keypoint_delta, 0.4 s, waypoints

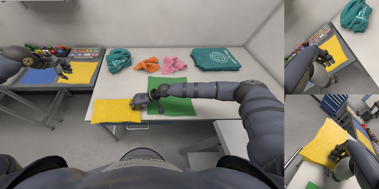R -27 589 292, -18 98 0, -98 -18 -1, 25, tips 16 28 123, 21 68 125, 4 68 125, -12 66 122, -28 68 109. L -420 424 423, 0 100 0, 1 0 -100, 31, tips 15 -24 124, 21 -70 125, 4 -70 125, -12 -71 122, -28 -73 109. Base. Head 0 56. Camera 1427, 0 83 56, 100 0 0

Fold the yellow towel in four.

R500502500474495500523504501t501517496i500490498m500492498r500496500l500496500 L500500500500501496500501505t500500500i499500500m500500500r500499500l500500500 B500500501
